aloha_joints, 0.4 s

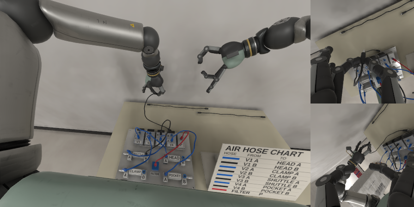R joints 126 61 -108 107 -42 38 -69, 558 -145 1315, 19 76 -62, -55 -43 -71, 30, tips 0 -25 129, 23 102 129, 0 23 131, -23 102 129. L joints 122 16 -119 97 -60 20 -125, 572 44 1134, 15 -9 -99, -45 -89 1, 7, tips 0 14 144, 23 -78 145, 0 -10 146, -23 -78 145. Torso joints 832. Base. Head 6 49. Camera 132 6 1556, 65 7 -76, 10 -99 0
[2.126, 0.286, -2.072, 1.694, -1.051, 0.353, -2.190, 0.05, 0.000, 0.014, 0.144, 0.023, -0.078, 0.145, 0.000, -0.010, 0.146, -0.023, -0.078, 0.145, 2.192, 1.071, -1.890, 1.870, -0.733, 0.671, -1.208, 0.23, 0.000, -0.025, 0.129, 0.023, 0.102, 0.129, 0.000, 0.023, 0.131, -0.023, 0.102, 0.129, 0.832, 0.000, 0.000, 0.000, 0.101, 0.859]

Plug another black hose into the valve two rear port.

[1.985, 0.175, -2.130, 1.516, -1.213, 0.629, -2.082, 0.00, 0.000, -0.001, 0.137, 0.023, -0.078, 0.145, 0.000, 0.013, 0.134, -0.023, -0.079, 0.145, 2.193, 1.071, -1.889, 1.871, -0.733, 0.670, -1.207, 0.24, 0.000, -0.025, 0.129, 0.023, 0.102, 0.129, 0.000, 0.022, 0.130, -0.023, 0.102, 0.129, 0.832, 0.000, 0.000, 0.000, 0.102, 0.856]
